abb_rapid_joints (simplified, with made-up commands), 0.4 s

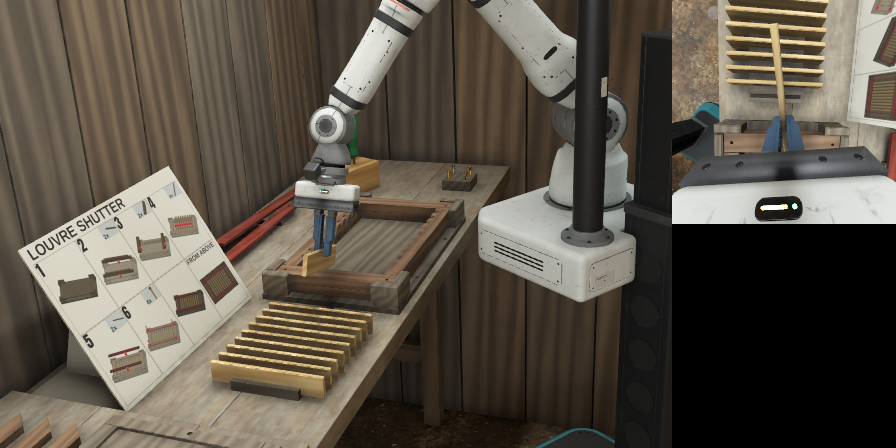R joints -66 32 113 32 27 -94, 229 505 126, -15 28 -95, 75 66 8, 7. Torso joints 529. Base. Camera -1087 1289 769, 79 -49 -36, -55 -83 -7
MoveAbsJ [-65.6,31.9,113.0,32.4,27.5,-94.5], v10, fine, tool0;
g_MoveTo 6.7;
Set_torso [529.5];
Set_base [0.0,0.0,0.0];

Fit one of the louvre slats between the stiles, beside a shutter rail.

MoveAbsJ [-63.0,30.8,115.6,43.3,27.1,-89.1], v150, fine, tool0;
g_MoveTo 0.0;
